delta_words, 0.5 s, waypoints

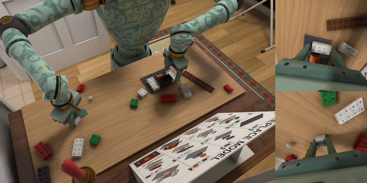R -243 649 319, -1 100 0, -33 0 -94, 30. L 157 642 545, 0 100 0, 48 0 -88, 71. Base. Camera 1470, 0 82 57, 100 0 0

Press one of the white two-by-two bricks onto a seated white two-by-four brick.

R right 87 up 46 away 44 ccw 15 close 30 L right 40 up 50 away 55 ccw 12 B500500500
